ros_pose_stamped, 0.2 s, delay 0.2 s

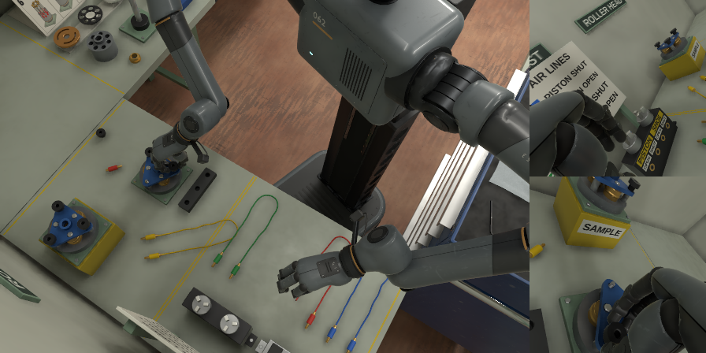R 489 -200 945, 0 2 -100, 86 -52 -1, 20, tips 17 28 123, 25 64 124, 6 65 124, -14 43 56. L 449 261 1070, 37 -9 -93, -84 39 -37, 36, tips 17 -21 124, 26 -73 125, 6 -73 125, -13 -40 67. Camera 598 356 2023, -24 -32 -92, -78 62 -1
right_pose: {position: {x: 0.4893, y: -0.2002, z: 0.9446}, orientation: {x: -0.871, y: -0.491, z: -0.005, w: 0.007}}
right_gripper: {position: 0.0196}
right_thumb: {thumb_x: 0.0166, thumb_y: 0.0284, thumb_z: 0.1231}
right_index: {index_x: 0.0251, index_y: 0.0644, index_z: 0.1240}
right_middle: {middle_x: 0.0056, middle_y: 0.0646, middle_z: 0.1244}
right_ring: {ring_x: -0.0136, ring_y: 0.0433, ring_z: 0.0561}
left_pose: {position: {x: 0.4487, y: 0.2615, z: 1.0702}, orientation: {x: -0.532, y: 0.825, z: -0.139, w: 0.132}}
left_gripper: {position: 0.0357}
left_thumb: {thumb_x: 0.0169, thumb_y: -0.0210, thumb_z: 0.1238}
left_index: {index_x: 0.0259, index_y: -0.0733, index_z: 0.1251}
left_middle: {middle_x: 0.0056, middle_y: -0.0731, middle_z: 0.1249}
left_ring: {ring_x: -0.0131, ring_y: -0.0400, ring_z: 0.0665}

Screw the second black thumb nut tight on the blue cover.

right_pose: {position: {x: 0.4908, y: -0.2013, z: 0.9456}, orientation: {x: -0.992, y: -0.126, z: -0.003, w: 0.002}}
right_gripper: {position: 0.0057}
right_thumb: {thumb_x: 0.0166, thumb_y: 0.0333, thumb_z: 0.1221}
right_index: {index_x: 0.0251, index_y: 0.0633, index_z: 0.1239}
right_middle: {middle_x: 0.0056, middle_y: 0.0625, middle_z: 0.1234}
right_ring: {ring_x: -0.0134, ring_y: 0.0434, ring_z: 0.0561}
left_pose: {position: {x: 0.4485, y: 0.2609, z: 1.0705}, orientation: {x: -0.532, y: 0.825, z: -0.140, w: 0.132}}
left_gripper: {position: 0.0352}
left_thumb: {thumb_x: 0.0171, thumb_y: -0.0211, thumb_z: 0.1238}
left_index: {index_x: 0.0258, index_y: -0.0728, index_z: 0.1246}
left_middle: {middle_x: 0.0056, middle_y: -0.0727, middle_z: 0.1244}
left_ring: {ring_x: -0.0132, ring_y: -0.0400, ring_z: 0.0667}
